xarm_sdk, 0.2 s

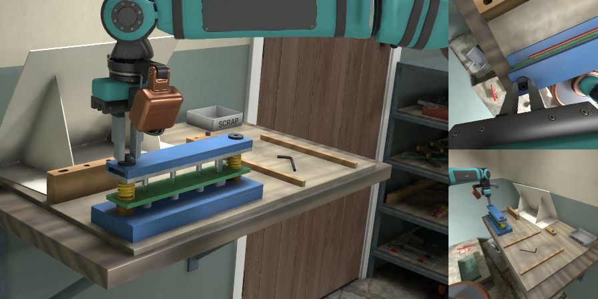R 315 596 149, 0 0 -100, 25 -97 0, 19. Base. Camera -734 896 493, 87 -39 -29, -39 -92 7
arm.set_servo_cartesian([314.9, 595.9, 148.5, 180.0, 0.0, 14.7])
arm.set_gripper_position(147)
base.move(0.0, 0.0, 0.0)

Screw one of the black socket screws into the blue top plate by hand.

arm.set_servo_cartesian([315.2, 595.8, 148.3, 179.9, 0.1, 17.1])
base.move(-0.1, -0.1, 0.0)
